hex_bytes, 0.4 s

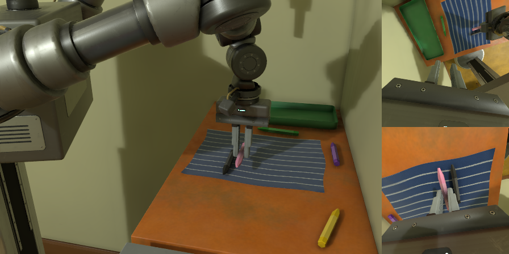R 106 383 744, -1 100 0, -96 0 29, 13. L 146 98 966, 0 100 0, -74 0 -67, 26. Base. Camera 1283, -1 40 92, 100 2 0

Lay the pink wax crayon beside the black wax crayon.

8018049098177F9800CAC800800800800800800C46800800800
